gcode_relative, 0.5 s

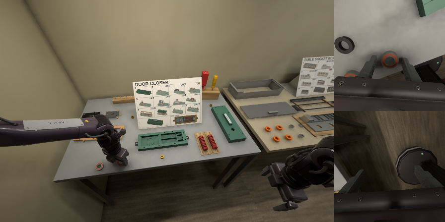R 255 -420 113, 0 0 -100, -98 18 0, 110. L 464 207 21, 0 0 -100, -45 -89 0, 56. Base. Head -5 44. Camera 137 -8 694, 71 -6 -70, -8 -100 0

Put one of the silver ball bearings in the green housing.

T1 G91 G1 X-0.3 Y0.0 Z0.1
T2 G91 G1 X-0.3 Y-0.2 Z-1.0 A0.1 B0.1 C0.0 S16.0
